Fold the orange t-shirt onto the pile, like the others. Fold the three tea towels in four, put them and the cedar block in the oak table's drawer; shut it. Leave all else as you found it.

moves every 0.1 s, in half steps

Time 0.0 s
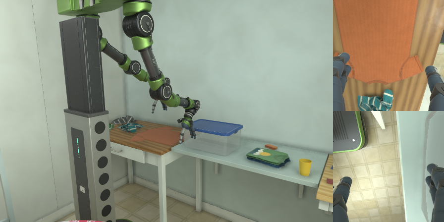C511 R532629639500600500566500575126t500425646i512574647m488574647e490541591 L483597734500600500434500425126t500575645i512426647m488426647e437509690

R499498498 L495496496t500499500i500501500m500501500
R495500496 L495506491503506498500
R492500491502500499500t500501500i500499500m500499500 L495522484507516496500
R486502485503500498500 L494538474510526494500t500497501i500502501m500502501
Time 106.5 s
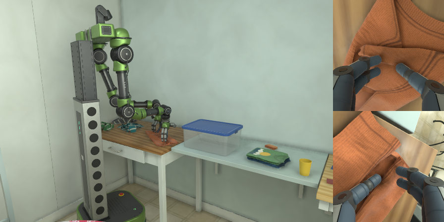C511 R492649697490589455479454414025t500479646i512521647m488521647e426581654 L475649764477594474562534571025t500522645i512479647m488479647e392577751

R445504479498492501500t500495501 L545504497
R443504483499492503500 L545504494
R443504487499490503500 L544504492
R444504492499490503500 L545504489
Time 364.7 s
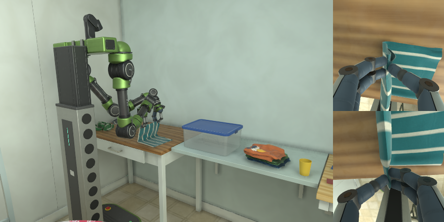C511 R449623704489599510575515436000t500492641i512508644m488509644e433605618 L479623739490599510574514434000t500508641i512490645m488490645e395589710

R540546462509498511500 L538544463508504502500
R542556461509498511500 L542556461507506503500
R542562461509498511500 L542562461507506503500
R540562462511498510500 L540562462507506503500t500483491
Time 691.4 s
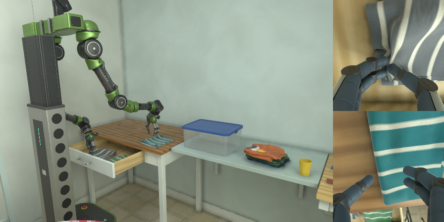C511 R468639716500600500574500433051t500466645i512533646m488534646e416564650 L341674723504600505573501432000t500507642i512491645m488492645e285571673

L482496478
L482498478
L482498478
L482498478
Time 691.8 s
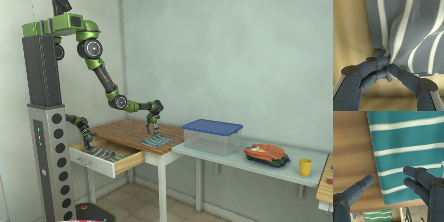C511 R468639716500600500574500433051t500466645i512533646m488534646e416564650 L339674719504600505573501432000t500507642i512491645m488492645e283569670

L485498479
L488498484
L490500487
hold
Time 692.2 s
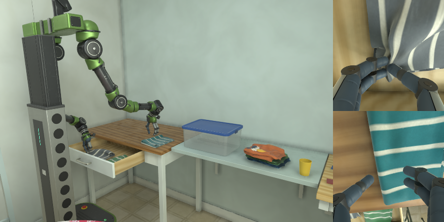C511 R468639716500600500574500433051t500466645i512533646m488534646e416564650 L337674716504600505573501432000t500507642i512491645m488492645e281569667

hold
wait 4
L501500497
L505502497
L509504495
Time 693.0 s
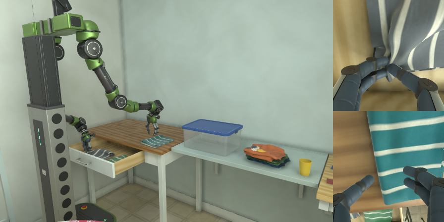C511 R468639716500600500574500433051t500466645i512533646m488534646e416564650 L337674716504600505573501432000t500507642i512491645m488492645e281568667

L511506496
L513508495
L515510494
L513512495
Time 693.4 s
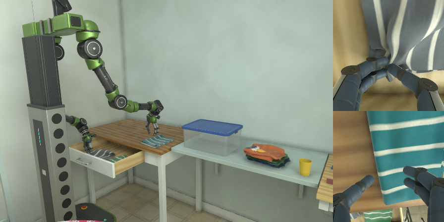C511 R468639716500600500574500433051t500466645i512533646m488534646e416564650 L339675716504600506573501432000t500507642i512491645m488492645e281569669

L513512495
L510510497
L508508498
L504506500
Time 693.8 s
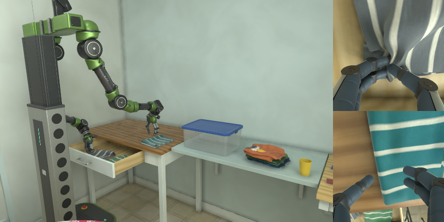C511 R468639716500600500574500433051t500466645i512533646m488534646e416564650 L341677715504600505573501432000t500507642i512491645m488492645e281569671

hold
hold
hold
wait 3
L498504497
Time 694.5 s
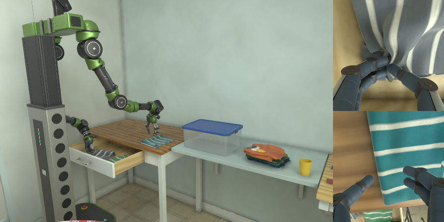C511 R468639716500600500574500433051t500466645i512533646m488534646e416564650 L341678715504600505573501432000t500507642i512491645m488492645e281570672

L500508496
L499512494
L500512496
L500510496
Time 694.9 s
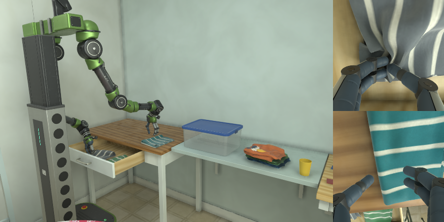C511 R468639716500600500574500433051t500466645i512533646m488534646e416564650 L341680714504600505573501432000t500507642i512491645m488492645e281570673

L499508498
Lt500495498i500505497m500505498
L497502502t500504502i500498500m500497501
L497500502t500511503i500491501m500491502
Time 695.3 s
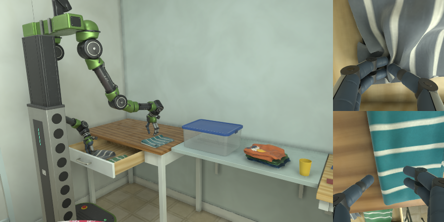C511 R468639716500600500574500433051t500466645i512533646m488534646e416564650 L341680714504600505573501432001t500508643i512491645m488491645e282570673

L495498503
L495498503t500513502i500489501m500488501
L493498504t500505501i500495501m500492501
L493500504t500507500i500493500m500488500
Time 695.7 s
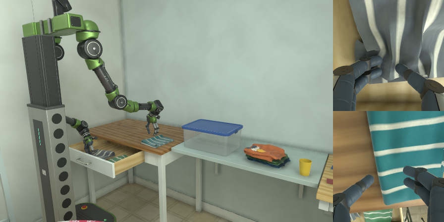C511 R468639716500600500574500433051t500466645i512533646m488534646e416564650 L341680715504600505573501432023t500521645i512480647m488481646e282570673

L493500504t500504500i500496500m500490501
L494500501t500507500i500493500m500487500
L495500503t500504500i500496500
L494500501t500507500i500493500m500488500
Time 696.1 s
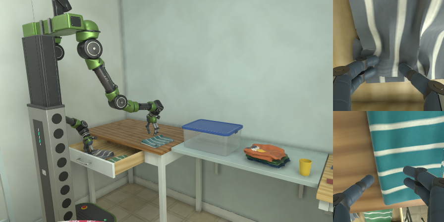C511 R468639716500600500574500433051t500466645i512533646m488534646e416564650 L340680716504600505573501432038t500527645i512474647m488469646e282570672

L493500504t500505500
hold
Lt500502500i500498500
L499494498m500498500
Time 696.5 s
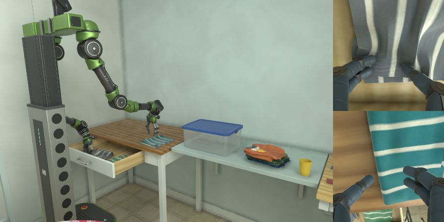C511 R468639716500600500574500433051t500466645i512533646m488534646e416564650 L339680716504600505573501432048t500531645i512470647m488463646e283570672

L499486498t500501500m500500501
L499476498t500499500i500501500m500498501
L499468498t500493499i500505499m500505500
L500456500t500487497i500510498m500511499
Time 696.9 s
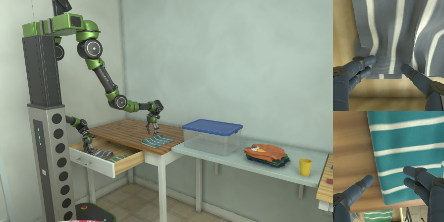C511 R468639716500600500574500433051t500466645i512533646m488534646e416564650 L339676716504600505573501432043t500528645i512472646m488464647e282569670

L501448502t500502500i500498500m500506500
L502444503
L502450503
L502466503
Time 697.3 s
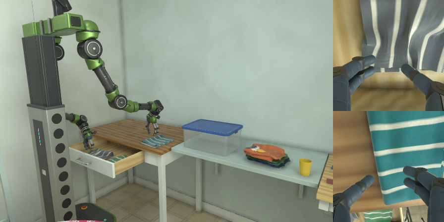C511 R468639716500600500574500433051t500466645i512533646m488534646e416564650 L340668717504600505573501432045t500531645i512470646m488469647e279568667

L500482500
hold
hold
hold
L525504487503500498500t500502500i500498500m500498500
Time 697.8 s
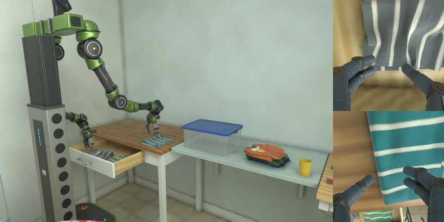C511 R468639716500600500574500433051t500466645i512533646m488534646e416564650 L340667717504600505573501432046t500532645i512469646m488469647e279568667

L548506476506500494500t500504500i500496500m500496500
L568510469508502493500
L569512468509502492500t500504500i500496500m500496500
L564514471509500492500t500503500i500497500m500497500
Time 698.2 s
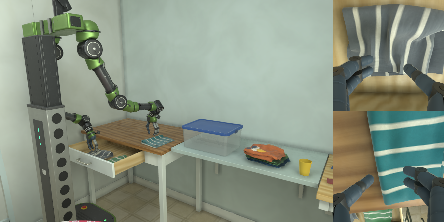C511 R468639716500600500574500433051t500466645i512533646m488534646e416564650 L350668712507599510573502431054t500536645i512465646m488465647e275568672

L558514477508500490500t500503500i500497500m500497500
L551516481508500490500
L547518486507500491500
L542522489508500493500
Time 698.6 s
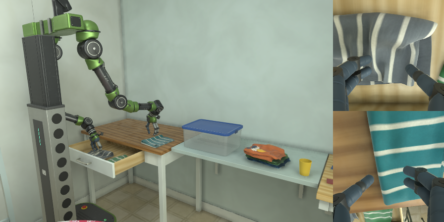C511 R468639716500600500574500433051t500466645i512533646m488534646e416564650 L359671709512598515573501432058t500538645i512463646m488463647e275570679

L540524493506500494500t500501500i500499500m500499500
L533522497506500494500
L530518503506500494500
L524512509506500494500
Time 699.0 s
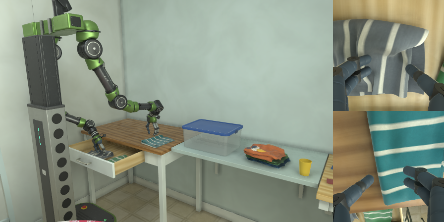C511 R468639716500600500574500433051t500466645i512533646m488534646e416564650 L365675709514597518573502432059t500539645i512462646m488462647e278571683

L521508515506500494500
L521504520506500494500
L521502523506500494500
L522502524506500494500
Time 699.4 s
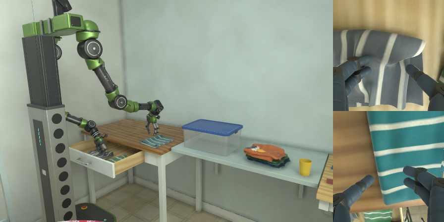C511 R468639716500600500574500433051t500466645i512533646m488534646e416564650 L368676712517596521573502432059t500539645i512462646m488462647e281572684

L522500524506500494500
L519502524506500494500
L519502524506500494500
L520502521506500494500
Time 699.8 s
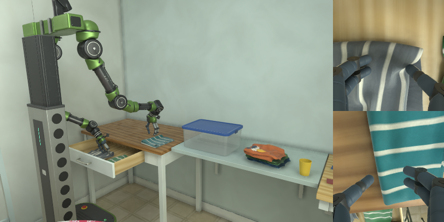C511 R468639716500600500574500433051t500466645i512533646m488534646e416564650 L372676717521595524573501432059t500539645i512462646m488462647e285572685

L518502519
L516502519505500497500
L516502519505500497500
L516504519507500496500
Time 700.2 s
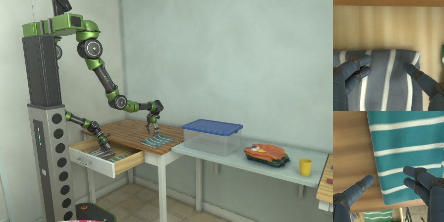C511 R468639716500600500574500433051t500466645i512533646m488534646e416564650 L375677720522594527573502432059t500539645i512462646m488462647e287573686

L516504519506500494500
L513504518
L512502516504500495500
L514502515505500497500
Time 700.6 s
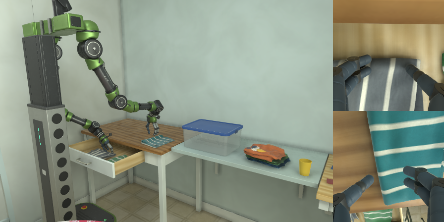C511 R468639716500600500574500433051t500466645i512533646m488534646e416564650 L378677723525592529573502432059t500539645i512462646m488462647e290573687

L513502513505500497500
L508496509
L503488505
L497474499
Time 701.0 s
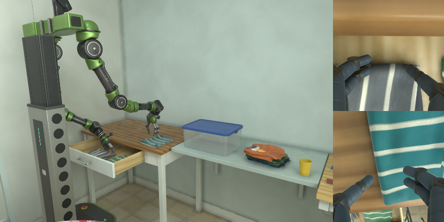C511 R468639716500600500574500433051t500466645i512533646m488534646e416564650 L380677725526592531573502432059t500539645i512462646m488462647e291573688

L490464494
L479452489498500501500
L472448489495500503500
L476458491
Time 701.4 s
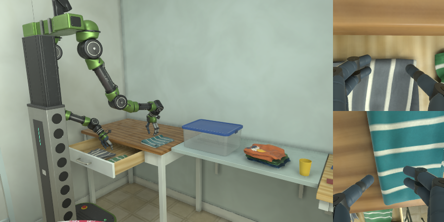C511 R468639716500600500574500433051t500466645i512533646m488534646e416564650 L377669724525592529573502432059t500539645i512462646m488462647e286572685

hold
hold
hold
hold
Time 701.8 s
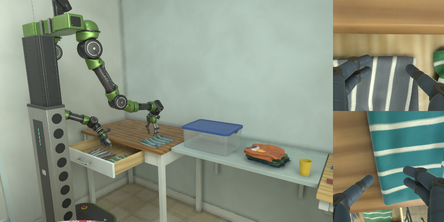C511 R468639716500600500574500433051t500466645i512533646m488534646e416564650 L376668723524593529573502432059t500539645i512462646m488462647e283572684

R497512502499500498500t500503500i500499500m500498500 L492484491498500501500
R493524504498498497500t500508498i500495499m500494499 L483468482
R490534506495498496500t500504499i500497500m500497500 L477456477
R490534506495498496500t500510498i500492499m500492499 L473452479498500501500
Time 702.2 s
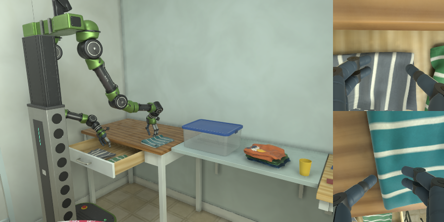C511 R467643716501600499575498433042t500471644i512530646m488530646e416563651 L373663721524593528573502432059t500539645i512462646m488462647e280571682

R491532505495498496500t500497501i500501501m500501501 L476450484498500504500
R495530503497498495500 L478450487
R497528502i500503501 L483448494
R498526501 L481450500498500501500t500502500i500498500m500498500
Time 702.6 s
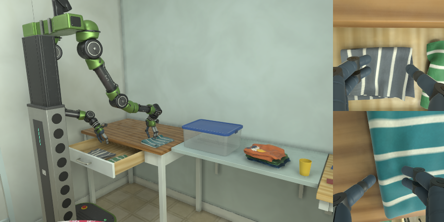C511 R467648717504600497575495434045t500469645i512531647m488531647e417562653 L370655719522594527573502432059t500539645i512462646m488462647e274569679

R499522498 L482448509498500501500
R499520498 L480446517t500503500i500497500m500497500
R499516498 L474444527m500498500
L469442537t500502500i500498500m500498500
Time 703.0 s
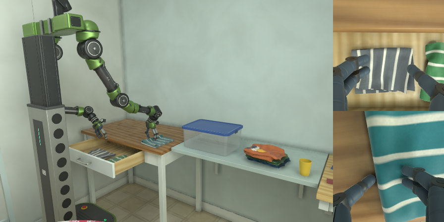C511 R467651717504600497575495434045t500468645i512531647m488531647e418561654 L366646722522594526573502432065t500542645i512460646m488460647e272568675

R499506498 L464442545m500498500
Rm500499500 L463444550t500502500i500497500m500497500
Rt500506499i500495499m500495499 L465448554
R501506497t500512497i500490498m500490498 L465452554t500503500i500497500m500497500
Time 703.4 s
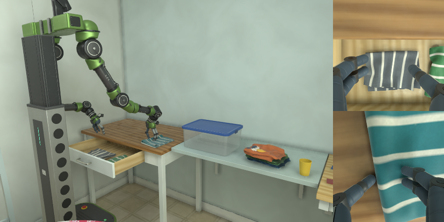C511 R467651717504600497575495434042t500470645i512529646m488529646e419561654 L360637730522594526573501432069t500543645i512457646m488457647e274567669

Rt500520494i500484496m500484496 L469456553504504502500
R500504496t500525491i500479494m500479494 L472460551507508503500t500503500i500497500m500497500
R499502494499500498500t500521492i500482495m500481495 L475462552508510505500m500498500
R500500493t500512496i500488497m500488497 L476464554508510505500t500503500i500497500m500497500
